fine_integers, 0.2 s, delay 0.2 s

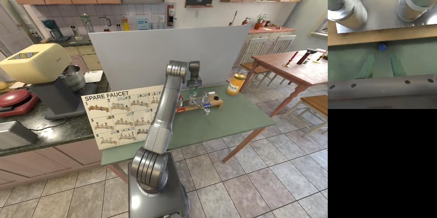R 573 -444 81, -31 -1 -95, 0 100 -1, 35. Base. Head -14 46. Camera -89 -21 662, 68 -16 -72, -24 -97 0
57327,-44395,8109,-5,-28279,78,3463,0,0,0,-2386,7977

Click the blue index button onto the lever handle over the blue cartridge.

56964,-44391,7042,2,-28270,52,3463,2,-22,0,-2391,7976
